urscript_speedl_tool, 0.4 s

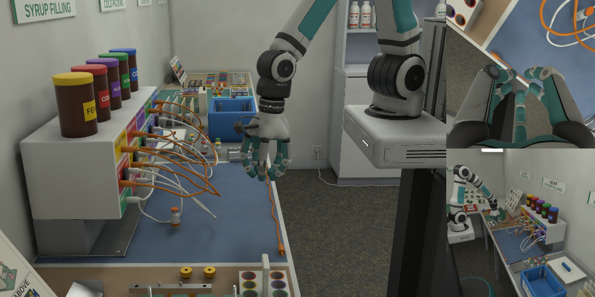R 90 407 995, -11 99 -7, 22 9 97, 33, tips 0 -25 146, 23 -8 147, 15 20 147, -14 20 146, -23 -8 147. Base. Camera 1375, -1 33 94, 100 2 0

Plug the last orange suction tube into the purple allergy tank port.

speedl(in_tool([-0.124, -0.144, 0.105, -0.09, -0.18, -0.44]), a=5)
rq_move(201)
set_thumb([0.000, 0.000, 0.000])
set_index([0.000, 0.000, 0.000])
set_middle([0.000, 0.000, 0.000])
set_ring([0.000, 0.000, 0.000])
set_little([0.000, 0.000, 0.000])
set_base([0.000, 0.000, 0.000])
